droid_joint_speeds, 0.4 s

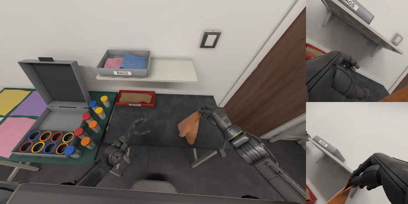R joints -31 51 2 135 2 2 42, 414 -189 301, 69 47 -54, 45 30 84, 0, tips 11 37 105, 19 42 105, 1 41 106, -10 38 102, -23 40 92. L joints -17 29 -29 113 53 6 39, 402 54 171, 36 -92 -17, -93 -33 -17, 49, tips 13 -8 105, 18 -70 105, 3 -70 105, -11 -71 102, -23 -73 92. Torso joints 845. Base. Camera 127 3 710, 63 4 -78, 6 -100 0

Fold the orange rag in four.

[0.20, 0.34, 0.00, 0.07, 0.18, 0.06, 0.18, 1.00, 0.000, 0.000, 0.000, 0.000, 0.000, 0.000, 0.000, 0.000, 0.000, 0.000, 0.000, 0.000, 0.000, 0.000, 0.000, 0.00, 0.00, 0.00, 0.00, 0.00, 0.00, 0.00, 0.39, 0.000, 0.000, 0.000, 0.000, 0.000, 0.000, 0.000, 0.000, 0.000, 0.000, 0.000, 0.000, 0.000, 0.000, 0.000, 0.000, 0.000, 0.000, 0.000]
